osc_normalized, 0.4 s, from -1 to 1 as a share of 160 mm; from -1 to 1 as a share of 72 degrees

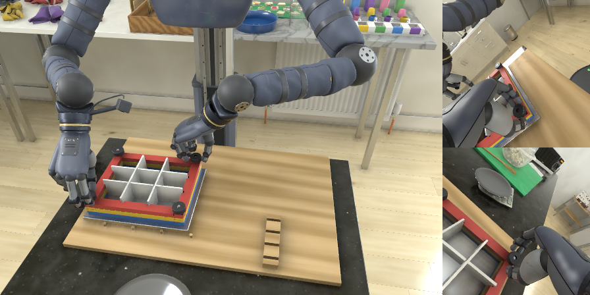R 577 -165 81, 0 -1 -100, 99 12 0, 30, tips 14 24 125, 24 68 125, 6 69 125, -10 42 56, -22 41 51. L 424 38 81, 0 1 -100, 14 99 1, 28, tips 15 -25 125, 23 -68 125, 6 -68 125, -10 -42 56, -22 -42 51. Base. Camera 1074 203 635, -77 -12 -62, -14 99 -2

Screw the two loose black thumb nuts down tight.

[-0.005, 0.002, 0.000, -0.002, -0.001, 0.601, 0.39, 0.008, 0.002, 0.000, -0.001, 0.008, -0.001, 0.000, 0.000, 0.000, 0.001, -0.006, 0.036, 0.005, -0.005, 0.032, 0.000, -0.003, -0.001, -0.004, -0.003, 0.602, 0.39, -0.002, 0.006, 0.000, -0.001, -0.007, 0.000, 0.000, -0.006, 0.000, 0.001, 0.009, 0.021, -0.003, 0.004, 0.017, 0.000, 0.000, 0.000]
